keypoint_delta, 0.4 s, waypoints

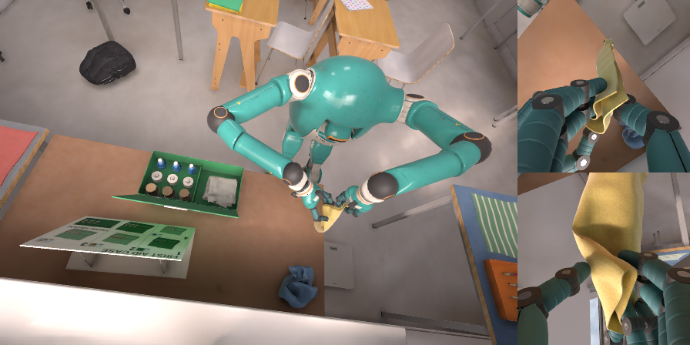R 403 791 245, 74 58 -34, 42 0 91, 26, tips 0 -22 145, 12 22 147, -12 22 147. L 447 745 255, 8 99 6, 62 0 -79, 0, tips 0 8 147, 12 -5 148, -12 -5 149. Base. Camera 1028, 17 89 43, 98 -18 0

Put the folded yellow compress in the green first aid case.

R500500500506500514493500486t500508500i500492500m500491500 L500500500t500489496i500508497m500511496
